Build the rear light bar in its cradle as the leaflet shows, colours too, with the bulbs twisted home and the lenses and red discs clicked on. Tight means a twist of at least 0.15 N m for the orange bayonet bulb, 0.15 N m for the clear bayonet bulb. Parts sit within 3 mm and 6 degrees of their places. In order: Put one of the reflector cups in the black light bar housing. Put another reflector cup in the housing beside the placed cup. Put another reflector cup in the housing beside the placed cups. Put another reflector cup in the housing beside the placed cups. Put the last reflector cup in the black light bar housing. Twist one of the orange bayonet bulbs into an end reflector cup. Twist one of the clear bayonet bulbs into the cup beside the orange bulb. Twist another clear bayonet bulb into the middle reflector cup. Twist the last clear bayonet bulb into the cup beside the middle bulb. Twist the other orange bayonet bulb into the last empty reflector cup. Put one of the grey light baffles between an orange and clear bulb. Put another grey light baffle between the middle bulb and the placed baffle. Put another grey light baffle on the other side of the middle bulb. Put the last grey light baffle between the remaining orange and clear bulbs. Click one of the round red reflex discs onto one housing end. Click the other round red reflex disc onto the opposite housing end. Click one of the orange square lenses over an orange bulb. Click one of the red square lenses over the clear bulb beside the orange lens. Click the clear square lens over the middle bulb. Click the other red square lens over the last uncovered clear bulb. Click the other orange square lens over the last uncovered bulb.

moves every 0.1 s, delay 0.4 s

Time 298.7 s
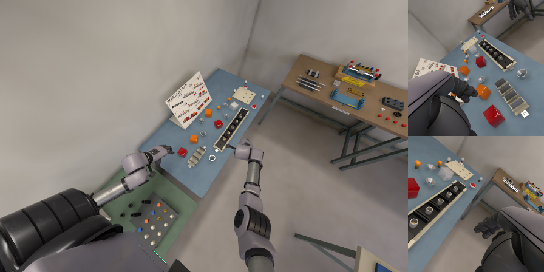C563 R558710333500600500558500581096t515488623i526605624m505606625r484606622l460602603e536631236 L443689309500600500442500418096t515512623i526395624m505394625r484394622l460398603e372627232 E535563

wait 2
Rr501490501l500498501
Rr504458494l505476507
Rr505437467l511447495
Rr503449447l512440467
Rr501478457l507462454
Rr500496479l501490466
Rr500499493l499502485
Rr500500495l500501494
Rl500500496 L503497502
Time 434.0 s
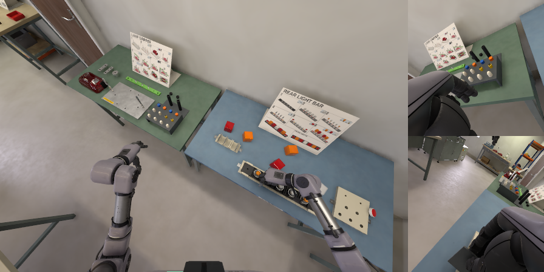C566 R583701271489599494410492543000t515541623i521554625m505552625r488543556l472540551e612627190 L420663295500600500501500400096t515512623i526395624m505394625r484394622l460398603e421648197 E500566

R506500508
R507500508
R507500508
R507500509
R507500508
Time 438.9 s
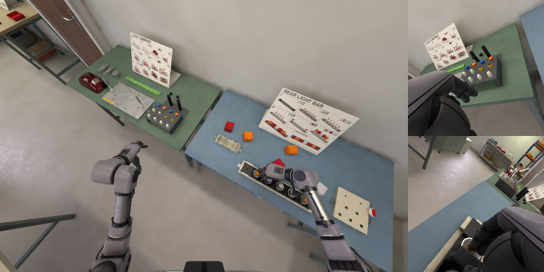C566 R588705280495600502409494541024t515530623i522568625m505569623r489540565l473538560e607633196 L420663295500600500501500400096t515512623i526395624m505394625r484394622l460398603e421649197 E500566

R473488538499503499500t501508500m500490499
R466498547499503499500m500494499
R466500548499503498500
R468500548499503498500t500502500
R467500546499503498500
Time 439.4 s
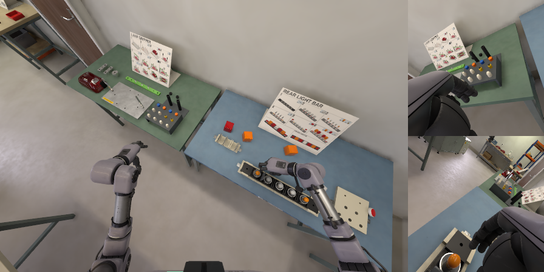C566 R584691286496600502409495542037t515519625i523570626m505573626r489540566l473538560e612628197 L421663295500600500501500400096t515512623i526395624m505394625r484394622l460398603e421648197 E500566

R466499547500503498500
R467501546500503498500
R471508541
R476515534500502499500
R486521520
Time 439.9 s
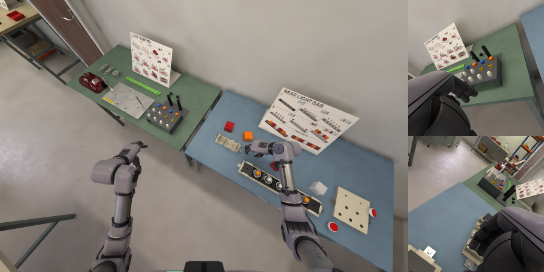C566 R566691311498600500412498547031t515524625i523570626m505570626r489540566l473538560e582645220 L420663295500600500501500400096t515512623i526395624m505394625r484394622l460398603e422649197 E500566

R495521507
R501514500
R501505499
hold
R500501499500500499500
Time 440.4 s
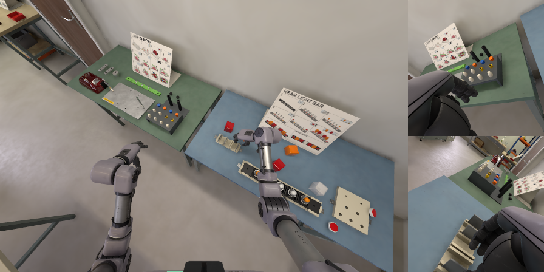C566 R554697328499600499413500550030t515524625i523570626m505570626r489540566l473538560e564644240 L420663295500600500501500400096t515512623i526395624m505394625r484394622l460398603e422649197 E500566

hold
R500500500
R500501500t500503500i500497500m500498500
R501508500t500506500i499494500m500494500
R501516500500500501500t500506500i499494500
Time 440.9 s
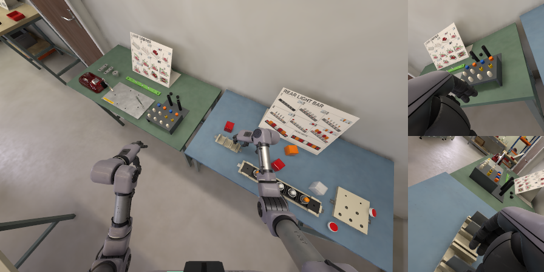C566 R554700328500600500413501550030t515524625i523570626m505570626r489540566l473538560e563644240 L420663295500600500501500400096t515512623i526395624m505394625r484394622l460398603e421648197 E500566

R501518500t500502499i500498499m500499499
R500516500t500507498i500495499m500497499r500500499l500500499
R500509500501500500500t500501500i500499500m500498500r500499500l500499500
Ri500499500
hold
hold
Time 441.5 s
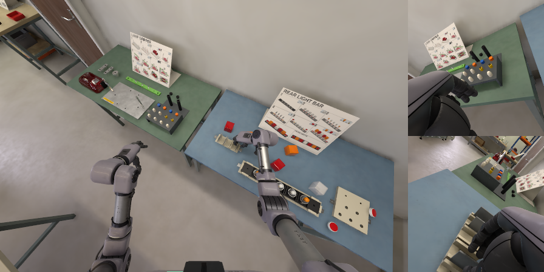C566 R554705328500600499413500550019t515530625i522564626m505564625r489540566l473538560e563644241 L420663295500600500501500400096t515512623i526395624m505394625r484394622l460398603e421648197 E500566

Rt500502500i500499500m500498500r500501500
Rt500506500i500496500m500495500
Rm500495500
Rt500505500i500496500m500495500
Rt500505500i500496500m500495500
Rt500505500i500496500m500495500
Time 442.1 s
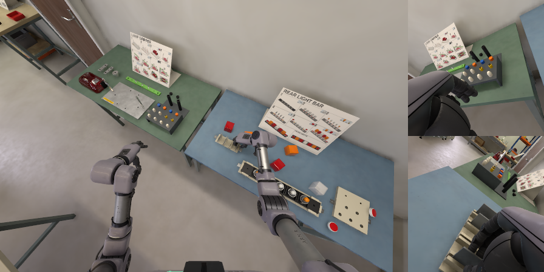C566 R554707328500600500413500550016t515531625i522562625m505562625r489540566l473537560e563644241 L420663295500600500501500400096t515512623i526395624m505394625r484394622l460398603e421648197 E500566

Rt500505500i500495500m500495500
Rt500501499i500495500m500500499
Rt500504499i500499500m500498499
Rt501516494i500495497m500492496r500500498l500501499
Rt503527489i499490495m500487494r500500497l500500497
